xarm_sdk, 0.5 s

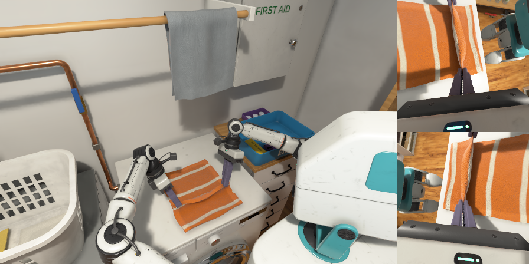R 475 -66 63, -30 33 -90, 94 -6 -33, 4. L 490 161 63, -34 -28 -90, -94 7 33, 4. Base. Camera 15 352 808, 68 -41 -60, -51 -86 1
right.set_servo_cartesian([475.4, -65.7, 63.1, -159.5, -17.1, 80.0])
right.set_gripper_position(24)
left.set_servo_cartesian([490.5, 161.4, 63.4, 159.7, -17.1, -88.3])
left.set_gripper_position(24)
base.move(0.0, 0.0, 0.0)

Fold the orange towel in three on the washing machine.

right.set_servo_cartesian([486.9, -66.2, 46.0, -157.0, -16.9, 79.1])
right.set_gripper_position(0)
left.set_servo_cartesian([501.7, 160.2, 46.3, 156.7, -16.6, -87.4])
left.set_gripper_position(0)
